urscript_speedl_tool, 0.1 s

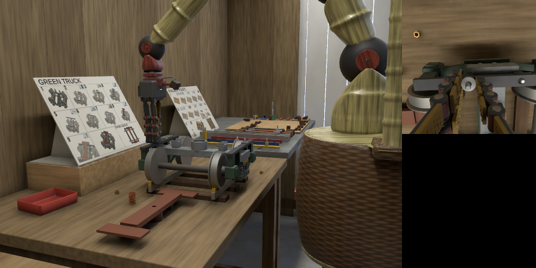R -151 199 1210, 0 100 0, 37 -1 93, 19. Base. Camera 364, 0 16 99, 100 1 0

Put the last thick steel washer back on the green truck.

speedl(in_tool([0.000, 0.000, 0.000, 0.00, 0.00, 0.00]), a=5)
rq_move(193)
set_base([0.000, 0.000, 0.00])
